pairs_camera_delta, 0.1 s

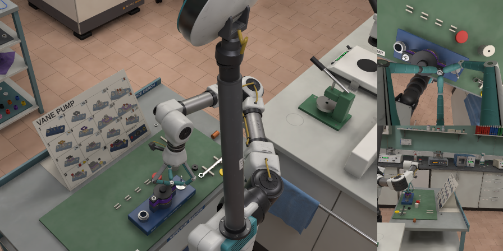R -63 218 1579, -10 73 67, 76 -38 53, 16, tips 0 -14 167, 12 7 167, -12 8 168. Camera 1375, 5 -70 -72

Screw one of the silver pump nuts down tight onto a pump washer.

position x=+0 y=+0 z=+0 rotation rx=+1.2 ry=-9.6 rz=-8.8 grip=+1 thumb thumb_x=+0 thumb_y=+0 thumb_z=+0 index index_x=+0 index_y=+0 index_z=+0 middle middle_x=+1 middle_y=+0 middle_z=+0
